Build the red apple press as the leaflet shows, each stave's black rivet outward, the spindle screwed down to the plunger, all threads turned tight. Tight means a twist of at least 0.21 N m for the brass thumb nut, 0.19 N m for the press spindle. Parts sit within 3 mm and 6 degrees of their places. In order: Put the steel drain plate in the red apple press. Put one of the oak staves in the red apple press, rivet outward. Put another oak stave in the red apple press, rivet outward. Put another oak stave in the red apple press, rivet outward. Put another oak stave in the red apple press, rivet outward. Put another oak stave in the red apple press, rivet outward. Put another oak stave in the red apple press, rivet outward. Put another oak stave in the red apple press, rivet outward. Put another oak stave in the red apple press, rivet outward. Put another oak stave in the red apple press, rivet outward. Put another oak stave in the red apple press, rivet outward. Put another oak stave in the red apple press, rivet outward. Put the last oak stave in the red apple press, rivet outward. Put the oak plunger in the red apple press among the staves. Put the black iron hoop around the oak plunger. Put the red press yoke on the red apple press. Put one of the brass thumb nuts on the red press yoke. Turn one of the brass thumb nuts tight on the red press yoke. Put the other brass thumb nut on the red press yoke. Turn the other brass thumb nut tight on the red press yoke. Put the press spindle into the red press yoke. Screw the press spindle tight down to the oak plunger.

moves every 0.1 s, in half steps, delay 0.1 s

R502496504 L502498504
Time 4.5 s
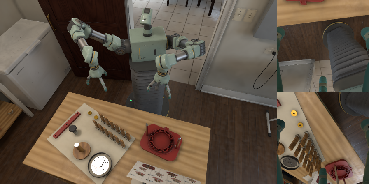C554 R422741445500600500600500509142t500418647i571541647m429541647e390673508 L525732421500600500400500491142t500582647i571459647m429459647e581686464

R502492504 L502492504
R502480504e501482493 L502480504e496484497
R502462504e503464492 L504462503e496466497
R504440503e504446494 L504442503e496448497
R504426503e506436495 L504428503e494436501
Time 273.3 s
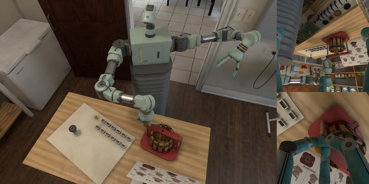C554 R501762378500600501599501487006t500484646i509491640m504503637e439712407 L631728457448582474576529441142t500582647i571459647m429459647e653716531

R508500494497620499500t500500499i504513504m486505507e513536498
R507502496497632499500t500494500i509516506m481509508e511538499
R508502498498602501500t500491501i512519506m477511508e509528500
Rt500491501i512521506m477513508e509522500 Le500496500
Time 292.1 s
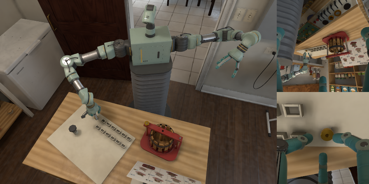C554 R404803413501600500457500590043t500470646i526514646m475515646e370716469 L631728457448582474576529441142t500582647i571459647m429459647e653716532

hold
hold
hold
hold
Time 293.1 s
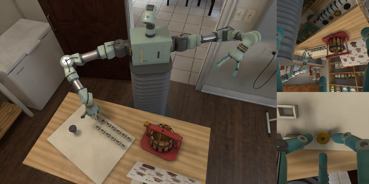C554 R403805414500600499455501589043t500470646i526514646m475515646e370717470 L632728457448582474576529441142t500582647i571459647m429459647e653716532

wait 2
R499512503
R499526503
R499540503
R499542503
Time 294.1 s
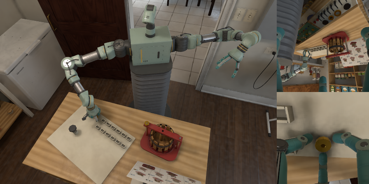C554 R403812414500600500455500589043t500470646i526514646m475515646e371719467 L632728457448582474576529441142t500582647i571459647m429459647e653716532

Rt500504500i496498500m504497500
hold
Rt500504500i496498500m504497500
Rt500504500i496498500m504498500
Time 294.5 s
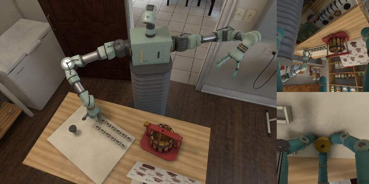C554 R403812414500600500455500589036t500474646i523513646m478513646e371719467 L632728457448582474576529441142t500582647i571459647m429459647e653716532

Ri496498500m504498500
Rt500504500i496498500m504498500
Rt500504501i496498500m500499500
Rt500499500i499500499m501499499
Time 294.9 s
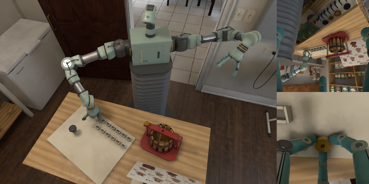C554 R403812414500600500455500589028t500478646i519511647m481511647e371719467 L632728457448582474576529441142t500582647i571459647m429459647e653716532

Rt500505497i491495495m510494495
Rt500511494i484490491m518490491
Ri485491493m516491492
Rm515492493
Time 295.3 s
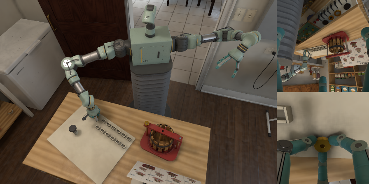C554 R403812414500600500455500589025t500478646i517510646m483510646e371719467 L632728457448582474576529441142t500582647i571459647m429459647e653716532

hold
Ri487492493
Rm514492493
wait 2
R499482503
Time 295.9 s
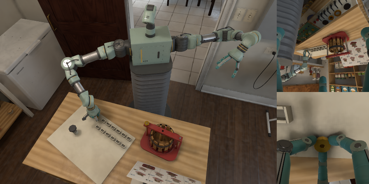C554 R403812414500600500455500589025t500478646i517510646m483510646e371719467 L632728457448582474576529441142t500582647i571459647m429459647e653716532

R499466503
R499440503
R499426503
R501424502
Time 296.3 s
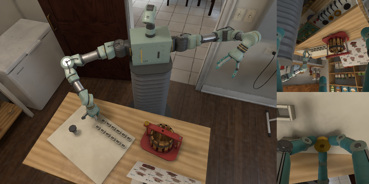C554 R403807414500600500455500589025t500478646i517510646m483510646e370718469 L632728457448582474576529441142t500582647i571459647m429459647e653716532

R501434502t500512495i486491493
R501456502t500514494i484490491m517490491
Rt500516493i482489490m519489490
Rt500517492i481488489m520488489
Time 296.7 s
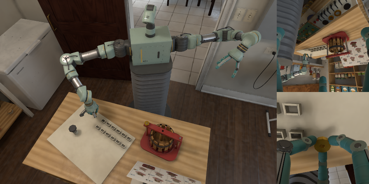C554 R403798414500600499455501589025t500479646i517510646m483510646e369715472 L632728457448582474576529441142t500582647i571459647m429459647e653716532

hold
R498496501m519488489
hold
B500501500
B504509505
B510523515
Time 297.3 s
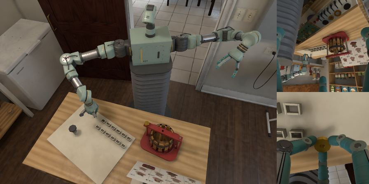C554 R403797414500600500455500589024t500479646i517510646m483510646e369715472 L632728457448582474576529441142t500582647i571459647m429459647e653716532

B516537524
B519544529
B520545529
R507496501501500502500 B517537524
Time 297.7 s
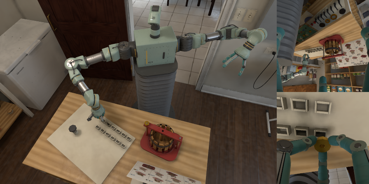C554 R421797404501600500450501587024t500479646i517510646m483510646e385715459 L647727460450582471579529446142t500582647i571459647m429459647e665716536

B510522515
hold
Ri482487489
hold
